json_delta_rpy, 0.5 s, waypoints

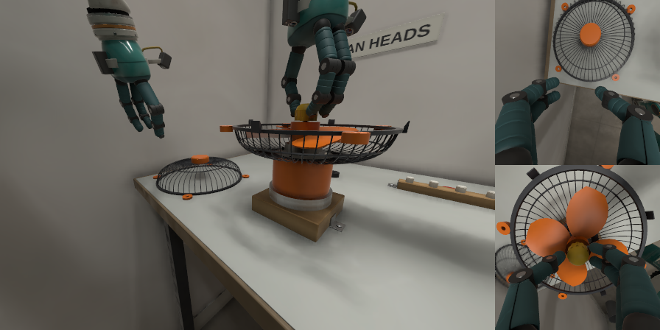R 476 6 182, 2 -1 -100, -82 -58 -1, 36, tips 0 -27 145, 12 26 147, -12 26 147. L 485 318 147, 31 6 -95, -38 -90 -18, 53, tips 0 35 145, 12 -35 147, -12 -34 146. Base. Head 15 16. Camera 189 24 164, 93 25 -27, 26 -97 0

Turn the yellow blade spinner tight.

{"right": {"position": {"x": 0.1, "y": 0.0, "z": 0.0}, "rotation": {"roll": 0.0, "pitch": 0.0, "yaw": -0.1}, "grip": 0.10, "thumb": {"thumb_x": 0.0, "thumb_y": 4.9, "thumb_z": -0.7}, "index": {"index_x": 0.0, "index_y": -5.5, "index_z": -0.9}, "middle": {"middle_x": 0.0, "middle_y": -7.0, "middle_z": -0.7}}, "left": {"position": {"x": -0.2, "y": 0.2, "z": -0.1}, "thumb": {"thumb_x": 0.0, "thumb_y": 0.3, "thumb_z": 0.0}, "index": {"index_x": 0.0, "index_y": -0.7, "index_z": 0.2}, "middle": {"middle_x": 0.0, "middle_y": -1.2, "middle_z": 0.2}}, "base": {"forward": 0.0, "left": -0.1, "turn_left": 0.0}}
